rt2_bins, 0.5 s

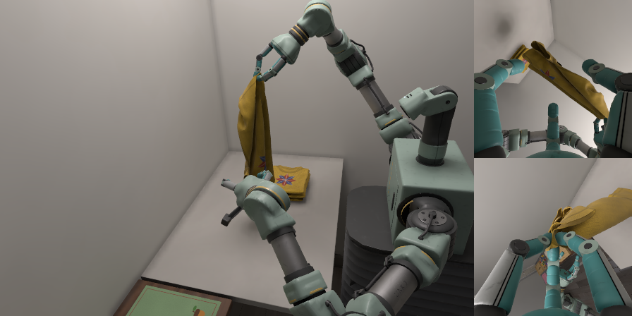R 514 -71 595, 70 32 -64, -70 14 -70, 1, tips 0 -5 147, 8 7 148, -8 6 143. L 495 200 361, 45 -78 -42, 86 25 45, 88, tips 0 52 146, 45 -26 147, -45 -26 147. Base. Camera 242 904 871, 31 -82 -48, -95 -31 -10

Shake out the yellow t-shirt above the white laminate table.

0 130 128 127 128 128 128 186 128 128 128 128 128 128 128 128 128 129 128 127 128 128 128 96 128 128 128 128 128 128 128 128 128 128 128 128
